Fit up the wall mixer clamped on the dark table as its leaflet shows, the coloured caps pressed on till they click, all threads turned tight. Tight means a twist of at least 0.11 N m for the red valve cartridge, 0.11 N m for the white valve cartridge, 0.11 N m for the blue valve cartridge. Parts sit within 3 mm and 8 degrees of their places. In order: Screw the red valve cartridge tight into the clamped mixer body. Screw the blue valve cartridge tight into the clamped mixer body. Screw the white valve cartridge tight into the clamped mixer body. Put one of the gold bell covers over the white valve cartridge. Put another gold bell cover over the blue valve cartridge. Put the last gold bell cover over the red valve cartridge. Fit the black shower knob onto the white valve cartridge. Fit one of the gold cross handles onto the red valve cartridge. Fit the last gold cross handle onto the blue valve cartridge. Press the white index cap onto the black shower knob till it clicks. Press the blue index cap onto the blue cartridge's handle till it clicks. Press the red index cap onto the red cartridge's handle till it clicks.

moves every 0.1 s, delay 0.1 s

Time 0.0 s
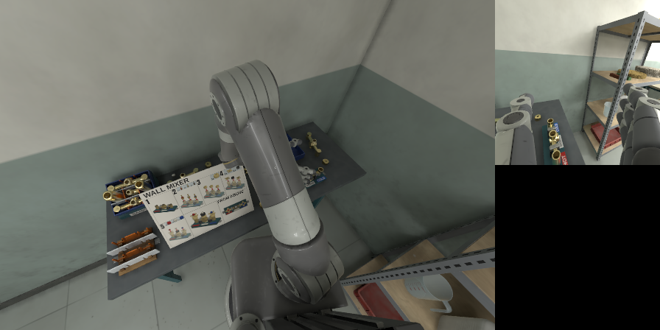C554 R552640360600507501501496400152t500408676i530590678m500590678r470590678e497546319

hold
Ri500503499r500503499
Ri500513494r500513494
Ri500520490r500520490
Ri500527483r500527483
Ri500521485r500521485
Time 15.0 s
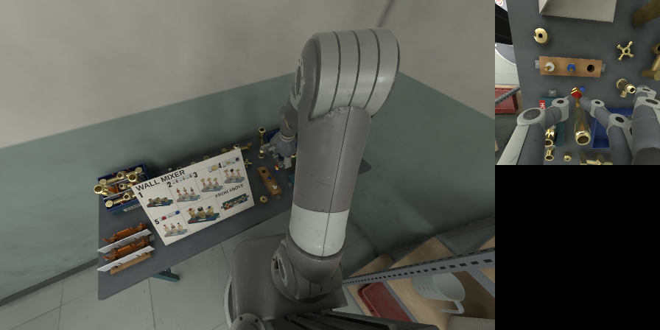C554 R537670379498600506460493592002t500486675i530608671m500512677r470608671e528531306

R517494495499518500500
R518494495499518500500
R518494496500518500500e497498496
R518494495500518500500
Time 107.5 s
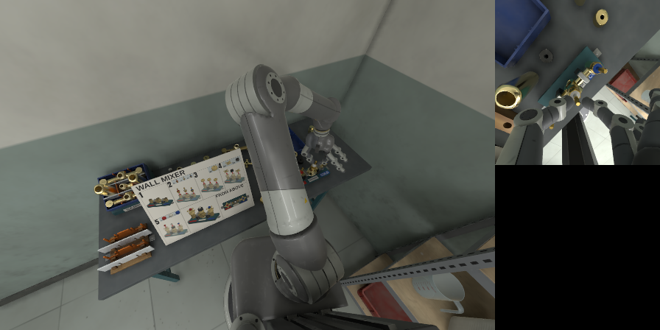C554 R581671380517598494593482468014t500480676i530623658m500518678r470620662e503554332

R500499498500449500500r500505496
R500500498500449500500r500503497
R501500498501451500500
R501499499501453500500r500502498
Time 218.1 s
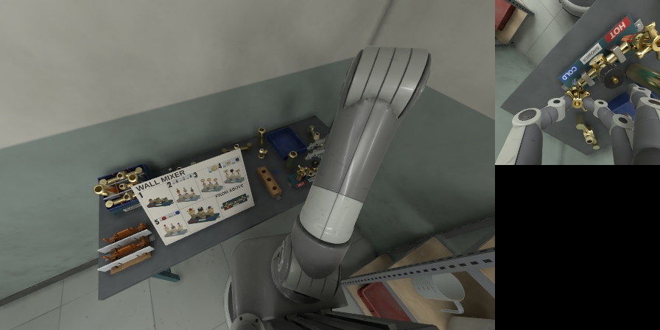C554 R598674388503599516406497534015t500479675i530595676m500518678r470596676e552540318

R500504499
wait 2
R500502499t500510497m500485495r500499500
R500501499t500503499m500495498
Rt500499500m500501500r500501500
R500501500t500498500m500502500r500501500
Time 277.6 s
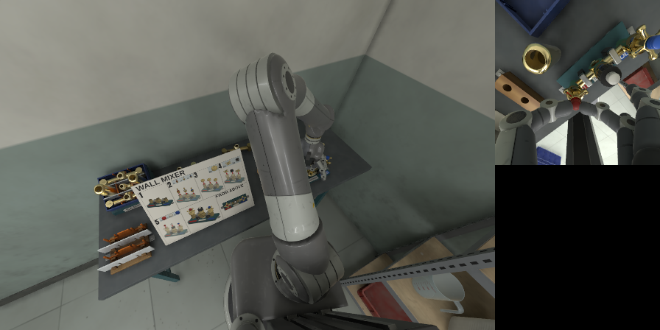C554 R565674372504600491594494467010t500480658i530595676m500513661r470595676e505546324

Rt500496500m500505500
Rt500493500i500508496m500510500r500509496
Rt500495500i500519490m500509499r500517491
Ri500520488r500520488
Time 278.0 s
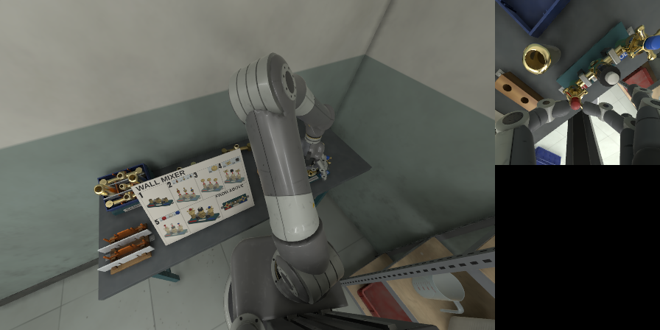C554 R565674373504600491594494467022t500475658i530599674m500520661r470600674e505546324

Rt500499500i500516489r500518487
R500499500t500498500i500512491m500503500r500512490
R500495499t500490500i500509493m500510500r500508493
R500489499501500500500t500487507m500518512r500505496
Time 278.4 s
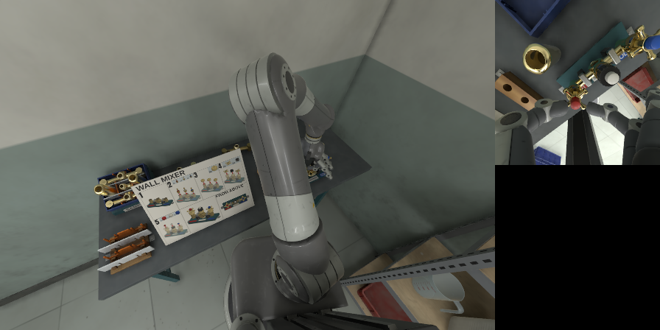C554 R565673372504600491594493467030t500472658i530621660m500525660r470620660e505546324

R499478499504499500500t500483516i500502498m500514514
R499469498507497499500t500486515m500510512
R499466495511495498500i500501499m500505506
R498468493513495498500i500503497
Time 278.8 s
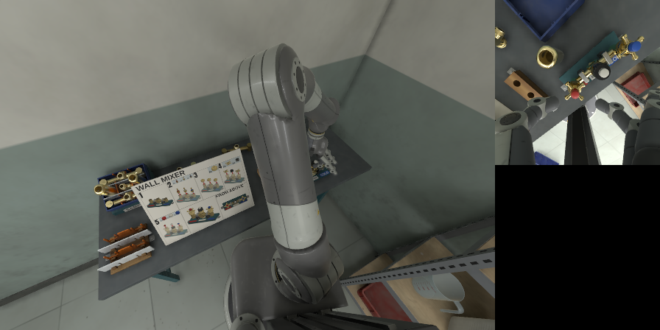C554 R565662372505600499595495469066t500454672i530622659m500543675r470624657e506539315

R498475493512496498500
R499482494509497498500
R499484496508497498500e518485463
R499485496507497498500e520487465
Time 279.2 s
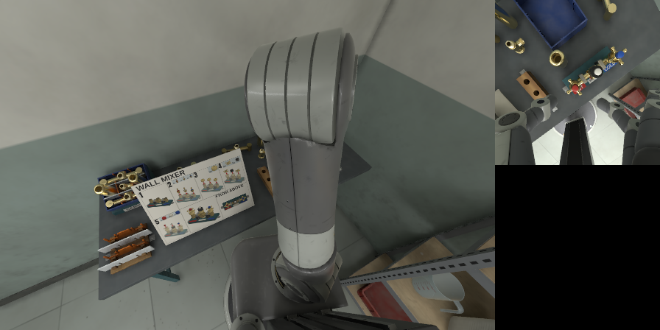C554 R565652370508598517597497474070t500452675i530622659m500545676r470624657e512528294

R499488495506498498500e512492472
R499491496505498499500
R498492497504498499500
R499492496503499499500
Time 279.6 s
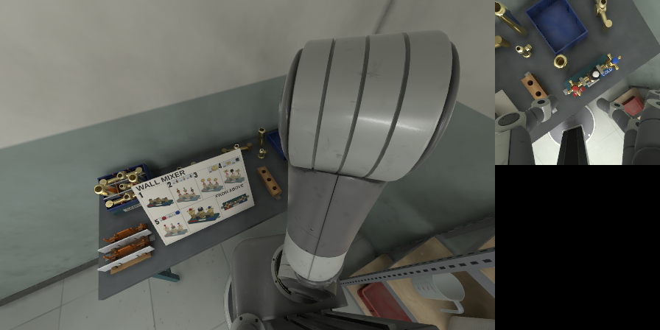C554 R564647368509596526597497478070t500452674i530622659m500545676r470624657e519523280

R499491496504499499500
R498489495505498498500
R498486494505498498500
R498488495504498499500
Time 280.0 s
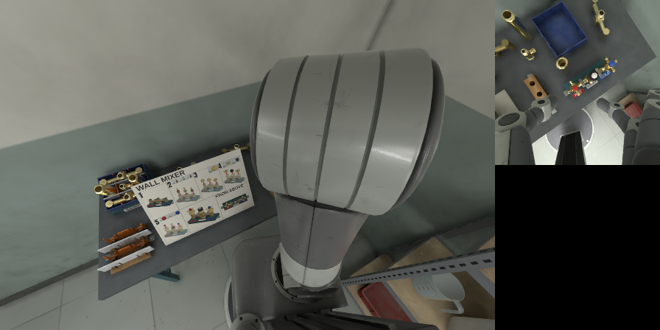C554 R563642366511594533598496480070t500452674i530622659m500545676r470624657e513524274

R499492497503499499500
R501496498
R500499498501500500500
hold
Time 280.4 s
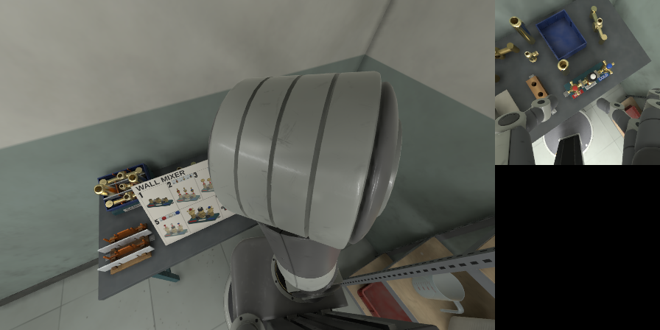C554 R563639365511592537598495481070t500452674i530622659m500545676r470624657e506525270

hold
hold
hold
hold
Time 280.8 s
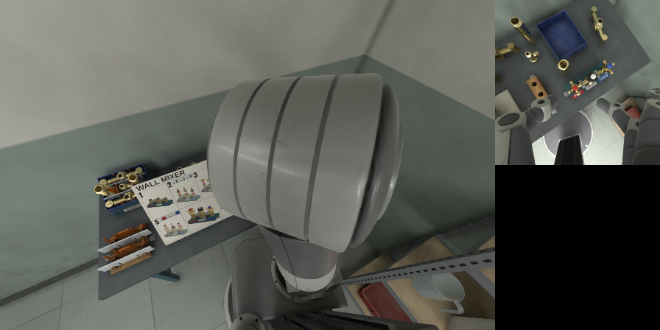C554 R563639365511592537598496481070t500452674i530622659m500545676r470624657e506525269

hold
hold
hold
hold
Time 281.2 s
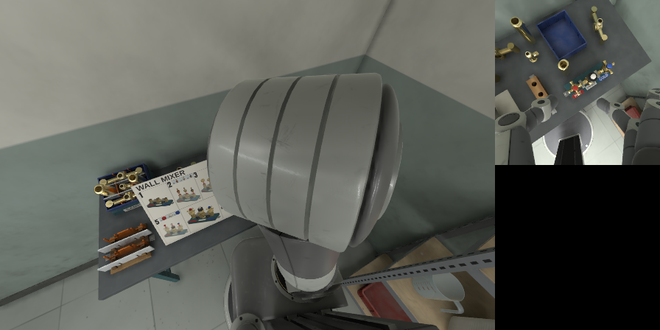C554 R563639365511592537598496481070t500452674i530622659m500545676r470624657e506525269

done
